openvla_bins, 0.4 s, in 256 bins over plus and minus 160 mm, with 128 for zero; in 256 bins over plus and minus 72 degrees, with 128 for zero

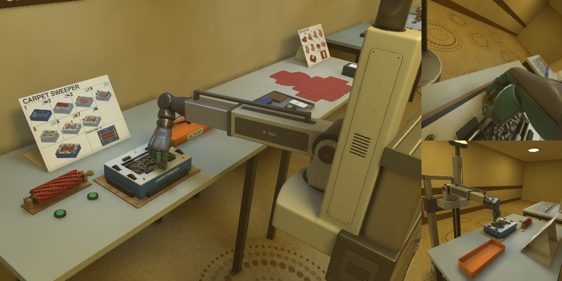R -178 87 1548, -8 87 48, -17 46 -87, 24, tips 16 27 121, 24 65 123, 6 66 122, -8 28 65, -17 31 56. Base. Camera 912, 8 -88 -48

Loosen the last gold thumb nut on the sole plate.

128 127 128 122 196 165 89 128 123 128 128 132 128 128 132 128 128 128 128 129 128 128 128 128 128
